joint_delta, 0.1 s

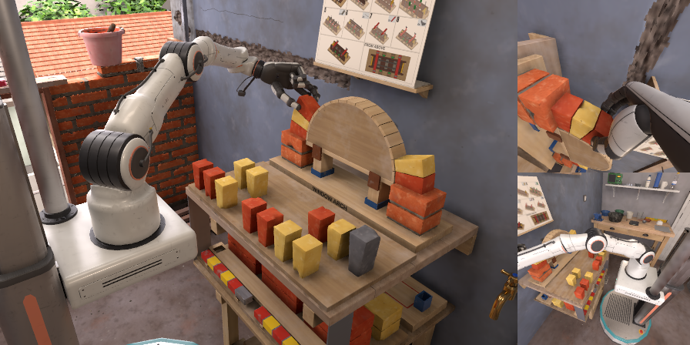R joints -36 61 46 -101 97 1, 787 211 252, 0 -90 -43, 100 0 0, 50, tips 22 30 177, 33 101 178, 9 101 178, -15 61 80, -31 60 72. Torso joints 538. Base. Camera -155 -823 709, 52 72 -46, 81 -58 -1

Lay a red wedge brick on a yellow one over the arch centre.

R500501501500499502486t500508499i500496499m500496499r500500500l501499500 B500500500
